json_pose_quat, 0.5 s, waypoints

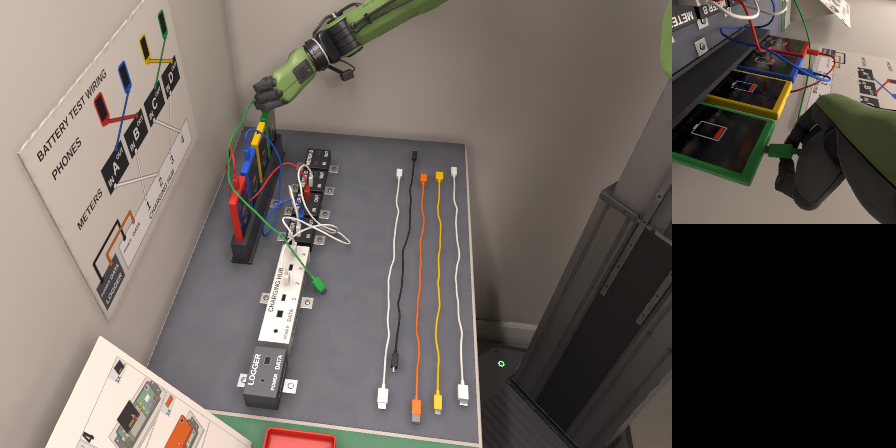R 341 -686 175, 62 -63 -47, 72 70 0, 0, tips 16 43 107, 19 53 109, 6 44 67, -10 40 60. Base. Camera 743 207 824, -38 -57 -73, -83 56 0
{"arm": {"position": [0.341, -0.686, 0.175], "rotation": [0.475, 0.335, 0.789, -0.199], "gripper": 0.000, "thumb": [0.016, 0.043, 0.107], "index": [0.019, 0.053, 0.109], "middle": [0.006, 0.044, 0.067], "ring": [-0.010, 0.040, 0.060]}, "base": [0.000, 0.000, 0.000]}

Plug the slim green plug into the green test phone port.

{"arm": {"position": [0.341, -0.686, 0.174], "rotation": [0.475, 0.333, 0.790, -0.197], "thumb": [0.019, 0.054, 0.100], "index": [0.021, 0.042, 0.102], "middle": [0.006, 0.046, 0.063], "ring": [-0.010, 0.042, 0.056]}}
